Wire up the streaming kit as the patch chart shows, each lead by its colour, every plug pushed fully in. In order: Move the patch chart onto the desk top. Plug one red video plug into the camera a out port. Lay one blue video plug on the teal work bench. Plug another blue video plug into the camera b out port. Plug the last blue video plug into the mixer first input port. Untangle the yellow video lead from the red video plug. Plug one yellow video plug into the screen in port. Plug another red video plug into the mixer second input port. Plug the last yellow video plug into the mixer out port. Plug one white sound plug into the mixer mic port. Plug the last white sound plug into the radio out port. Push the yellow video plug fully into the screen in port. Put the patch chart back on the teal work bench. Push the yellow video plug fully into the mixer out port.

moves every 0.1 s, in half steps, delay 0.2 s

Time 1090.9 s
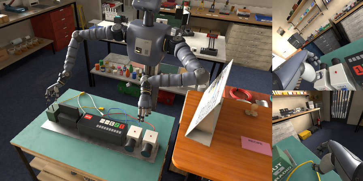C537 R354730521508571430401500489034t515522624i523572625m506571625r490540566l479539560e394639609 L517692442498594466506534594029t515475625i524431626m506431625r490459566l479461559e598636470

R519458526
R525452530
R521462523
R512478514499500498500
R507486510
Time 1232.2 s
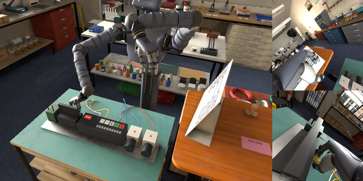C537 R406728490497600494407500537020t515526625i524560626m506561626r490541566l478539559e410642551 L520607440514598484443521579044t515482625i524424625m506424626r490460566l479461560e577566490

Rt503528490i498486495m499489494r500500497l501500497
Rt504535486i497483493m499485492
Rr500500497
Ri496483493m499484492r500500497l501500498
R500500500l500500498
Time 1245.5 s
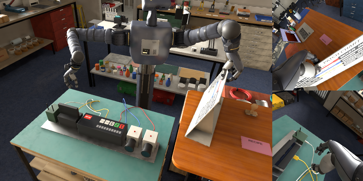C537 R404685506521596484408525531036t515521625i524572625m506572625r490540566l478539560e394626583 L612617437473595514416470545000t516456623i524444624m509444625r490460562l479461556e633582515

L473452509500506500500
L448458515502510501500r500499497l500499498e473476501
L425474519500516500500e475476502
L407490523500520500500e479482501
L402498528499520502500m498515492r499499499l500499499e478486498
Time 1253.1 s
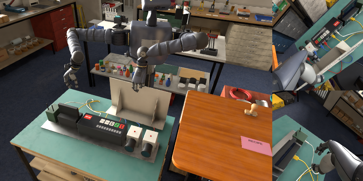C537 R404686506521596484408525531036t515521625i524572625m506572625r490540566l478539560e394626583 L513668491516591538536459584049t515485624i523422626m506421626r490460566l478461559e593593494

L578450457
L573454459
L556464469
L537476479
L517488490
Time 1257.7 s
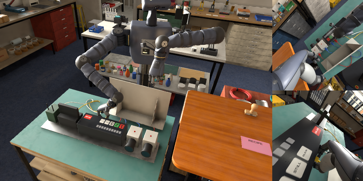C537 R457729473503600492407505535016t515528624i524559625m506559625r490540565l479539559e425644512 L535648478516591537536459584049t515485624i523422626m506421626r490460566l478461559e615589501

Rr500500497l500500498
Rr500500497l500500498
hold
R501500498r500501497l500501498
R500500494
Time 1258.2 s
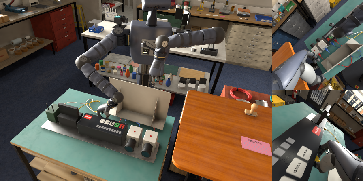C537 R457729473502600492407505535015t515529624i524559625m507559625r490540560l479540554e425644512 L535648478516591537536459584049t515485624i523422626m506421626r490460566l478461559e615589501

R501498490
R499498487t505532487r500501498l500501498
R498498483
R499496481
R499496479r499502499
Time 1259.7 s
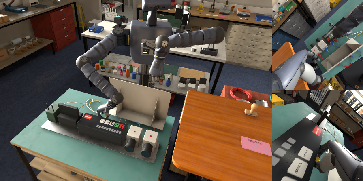C537 R457729472502600493407505536015t514529624i524559625m507560625r490543555l478542551e426644511 L535648479516591537536459584049t515485624i523422626m506421626r490460566l478461559e615589501

R505500497t500498500i500502500m500502500
Rt500497500i500503500m500503500
R503498497t500496500i500503500m501503500
R502484501i500506500m500506500r500499502l500499501
R501466504500498500500t501498500i500507499m500506499r500498506l501498505
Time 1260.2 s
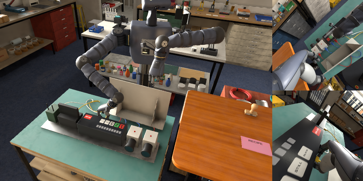C537 R457729472502600492407505536020t514527624i523562626m506563626r490543555l478542551e426644511 L535648478516591537536459584049t515485624i523422626m506421626r490460566l478461559e615589501

R500458508501496498500t501500500i500504499m500504499r500498504l500499504
R495456511499494496500t501501500i500502500m500501500r501497504l501499503
R491454512498488493500r501498504l501498503
R486448515497480489500l501498503
R481444518497478487500i500499500r500500502e451460543
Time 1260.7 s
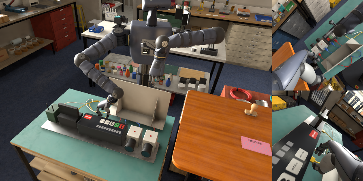C537 R457720474504600491406507533029t515524624i524569625m507569625r490541560l478540555e422640513 L535648478516591537536459584049t515485624i523422626m506421626r490460566l478461559e615589501

R477442523497478487500r499500502e449458551
R470444527499484487500l500501501
R461450529499492489500
R450456532498500493500r500501501l500501501
R443460536499506496500r500501501l500500501
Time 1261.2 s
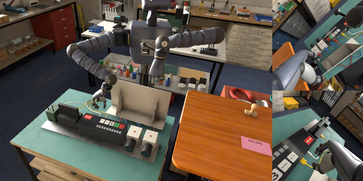C537 R452705479517598491403518515028t515525624i524568625m507569625r490539565l479538558e409630526 L535648478516591537536459584049t515485624i523422626m506421626r490460566l478461559e615589501

R440462540499512496500
R437464543501514498500
R435464543501514498500
R435464543501514498500
R438464539501514498500
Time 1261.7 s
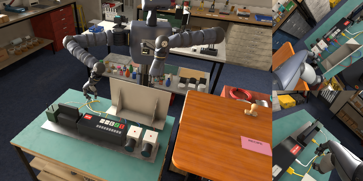C537 R436693489521597488405523521028t515525624i524568625m507569625r490540566l478539559e398626548 L535648478516591537536459584049t515485624i523422626m506421626r490460566l478461559e615589501

R443468536501514498500
R454474531501512498500
R467482522500508500500
R483490510500504500500
hold
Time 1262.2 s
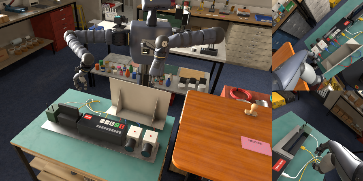C537 R420684500522596485409526533028t515525624i524568625m507569625r490540566l478539559e394625568 L535648478516591537536459584049t515485624i523422626m506421626r490460566l478461559e615589501

hold
hold
hold
hold
R499500502
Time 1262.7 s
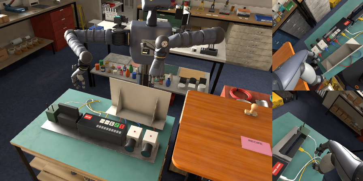C537 R418683501522596484410526534028t515525624i524568625m507569625r490540566l478539559e394625571 L535648478516591537536459584049t515485624i523422626m506421626r490460566l478461559e615589501

R499500502
R499500502
hold
hold
hold
hold
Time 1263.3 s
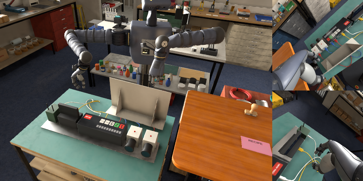C537 R418683502522596484410526534028t515525624i524568625m507569625r490540566l478539559e394625571 L535648478516591537536459584049t515485624i523422626m506421626r490460566l478461559e615589501

hold
hold
hold
hold
hold
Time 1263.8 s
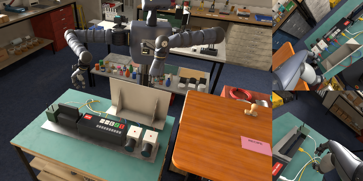C537 R418683502522596484410526534028t515525624i524568625m507569625r490540566l478539559e394625571 L535648478516591537536459584049t515485624i523422626m506421626r490460566l478461559e615589501

done
